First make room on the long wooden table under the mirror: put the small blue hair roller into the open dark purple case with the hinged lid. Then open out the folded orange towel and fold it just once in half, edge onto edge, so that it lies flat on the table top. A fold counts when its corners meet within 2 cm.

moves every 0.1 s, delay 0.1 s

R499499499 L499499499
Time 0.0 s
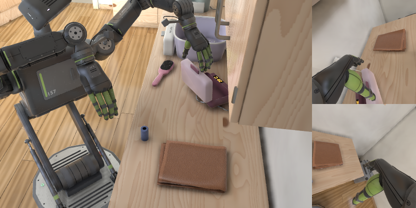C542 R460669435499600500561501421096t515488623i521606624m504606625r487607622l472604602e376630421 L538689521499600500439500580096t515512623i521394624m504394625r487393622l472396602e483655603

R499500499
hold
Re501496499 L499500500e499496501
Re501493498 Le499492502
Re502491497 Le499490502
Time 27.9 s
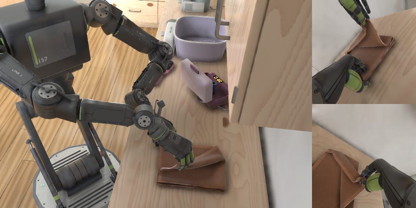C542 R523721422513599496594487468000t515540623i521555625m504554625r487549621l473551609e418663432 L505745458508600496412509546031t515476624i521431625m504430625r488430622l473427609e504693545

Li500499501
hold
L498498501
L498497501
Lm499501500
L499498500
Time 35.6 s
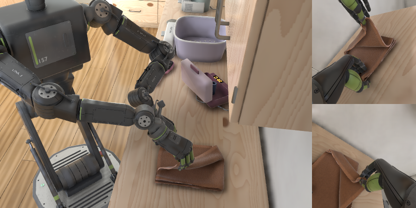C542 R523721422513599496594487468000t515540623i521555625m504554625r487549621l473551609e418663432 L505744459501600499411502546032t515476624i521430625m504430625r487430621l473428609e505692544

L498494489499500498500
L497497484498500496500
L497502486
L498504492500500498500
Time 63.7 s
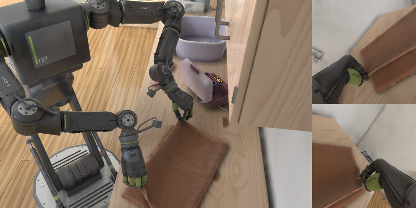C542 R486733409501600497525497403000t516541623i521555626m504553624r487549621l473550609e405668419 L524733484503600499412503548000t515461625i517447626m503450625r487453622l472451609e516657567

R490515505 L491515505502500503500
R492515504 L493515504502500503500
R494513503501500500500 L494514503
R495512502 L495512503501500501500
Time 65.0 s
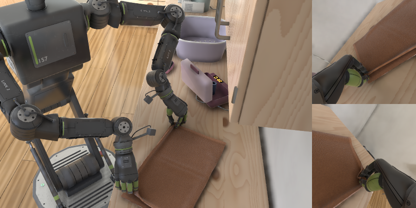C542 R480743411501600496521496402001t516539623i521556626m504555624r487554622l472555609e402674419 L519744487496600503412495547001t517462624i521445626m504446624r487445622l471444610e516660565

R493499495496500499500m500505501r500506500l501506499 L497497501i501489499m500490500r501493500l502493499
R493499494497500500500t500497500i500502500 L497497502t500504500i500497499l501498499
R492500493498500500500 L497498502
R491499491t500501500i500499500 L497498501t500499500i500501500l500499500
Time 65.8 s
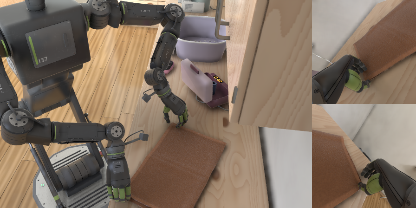C542 R474744404502599489520489403020t515529624i521564626m504565626r487564622l473567609e396674415 L517742488496600503412495547031t515476624i521430625m504430625r487431622l472428609e515660566

R490489492 L496474503e500486508
R492480494 L500470504
R494472496 L503468504
R496463496 L504470505
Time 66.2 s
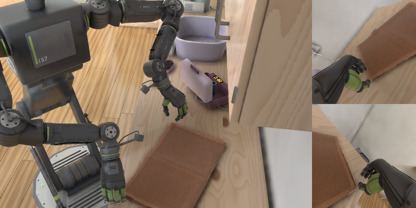C542 R470740400502599489520489403020t515529624i521564626m504565626r487564622l473567609e392671411 L516731489496600503412495547031t515476624i521430625m504430625r487431622l472428609e515654570

R497457494 L504474505
R498462494e496484493 L503480503
R498473496 L501486502
R498486498 L500492501
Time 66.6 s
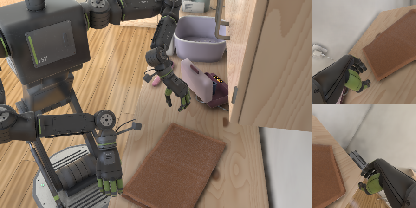C542 R470724398502599489520489403020t515529624i521564626m504565626r487564622l473567609e390663407 L519721491496600503412495547031t515476624i521430625m504430625r487431622l472428609e513651575

hold
hold
hold
L499499500
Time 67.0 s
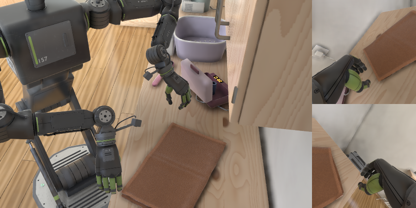C542 R469720397502599489520489403020t515529624i521564626m504565626r487564622l473567609e389661406 L519719491496600503412495547031t515476624i521430625m504430625r487431622l472428609e513650576

hold
hold
hold
hold
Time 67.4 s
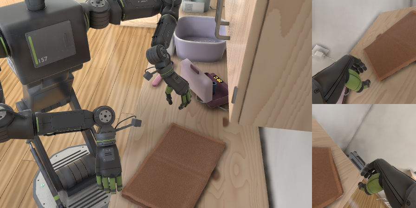C542 R469720398502599489520489403020t515529624i521564626m504565626r487564622l473567609e389661406 L519719491496600503412495547031t515476624i521430625m504430625r487431622l472428609e513650576

hold
hold
hold
hold
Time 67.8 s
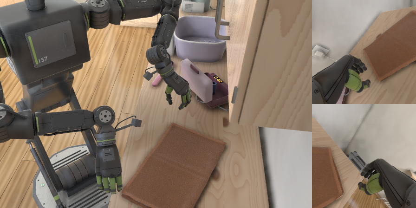C542 R469720398502599489520489403020t515529624i521564626m504565626r487564622l473567609e389661406 L519719491496600503412495547031t515476624i521430625m504430625r487431622l472428609e513650576

done
